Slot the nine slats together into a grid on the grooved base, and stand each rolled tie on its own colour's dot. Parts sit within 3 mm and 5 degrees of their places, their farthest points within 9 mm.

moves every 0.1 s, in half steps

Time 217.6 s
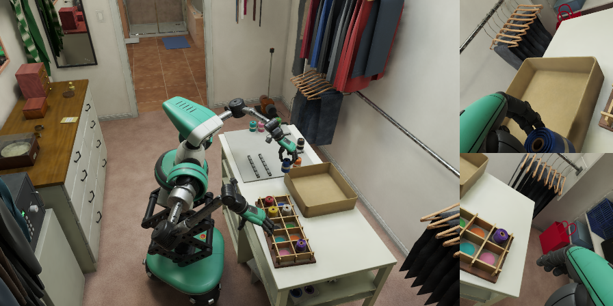C536 R524749464500600500600500499096t515488623i521606624m504606625r487607622l472604602e437756460 L576769592502600500409502541034t515480624i524430626m506430625r490460565l479461558e512735677

L479508387500518500500e531492429
L479514390499516499500
L480524394499516499500
L480536403499514499500
L483546421500512500500
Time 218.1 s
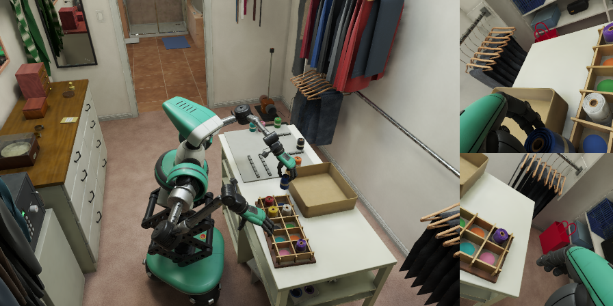C536 R524749464500600500600500499096t515488623i521606624m504606625r487607622l472604602e437756460 L570774564502600500416502554034t515480624i524430626m506430625r490460565l479461558e520735658

L490548447499508499500e510512464
L493542471497506500500e507514483
L496534487499504499500e505514493
L499528496e504514496
L499520499500502500500e503508497
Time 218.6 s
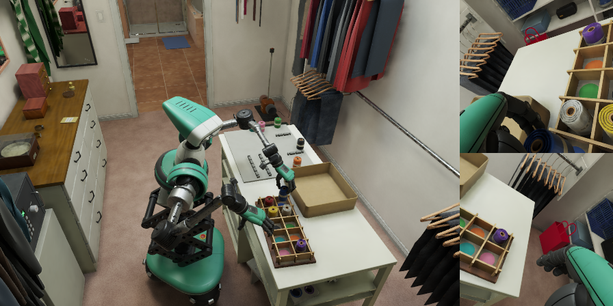C536 R524749464500600500600500499096t515488623i521606624m504606625r487607622l472604602e437756460 L569784556502600499419502558034t515480624i524430626m506430625r490460565l479461558e522739653

L500514500
L499510501
L499508501
hold
hold
